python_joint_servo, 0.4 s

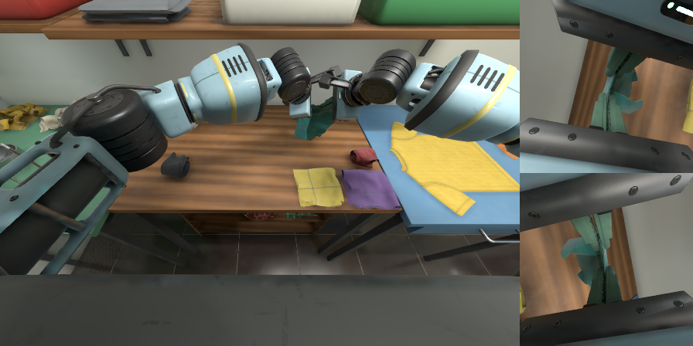R joints 116 45 -86 97 61 -57 -35, 674 -199 953, 65 21 -73, 75 0 66, 2. L joints 116 -3 -87 62 63 -52 -27, 676 -146 955, 55 -43 -71, -79 -1 -61, 3. Torso joints 379. Base. Head 0 54. Camera 197 0 1271, 58 0 -81, 0 -100 0
right.servo_j([2.022, 0.781, -1.505, 1.687, 1.066, -1.003, -0.614])
right.gripper.move(0.002)
left.servo_j([2.027, -0.045, -1.510, 1.076, 1.097, -0.916, -0.468])
left.gripper.move(0.003)
torso.move(0.379)
base.move(0.000, 0.000, 0.000)
head.move(0.002, 0.949)

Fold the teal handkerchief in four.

right.servo_j([2.011, 0.674, -1.503, 1.577, 1.016, -0.979, -0.605])
right.gripper.move(0.000)
left.servo_j([2.015, -0.001, -1.505, 1.046, 1.089, -0.869, -0.545])
left.gripper.move(0.000)
head.move(0.001, 0.948)
